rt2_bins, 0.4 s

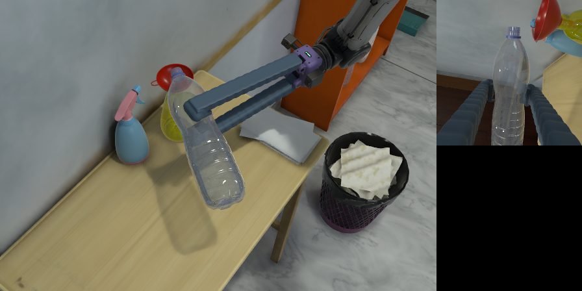R 451 -559 229, 90 43 -3, -1 -6 -100, 73. Camera 528 70 1028, -11 -58 -81, -99 15 3

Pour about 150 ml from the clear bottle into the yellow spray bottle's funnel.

0 127 125 127 134 129 128 165
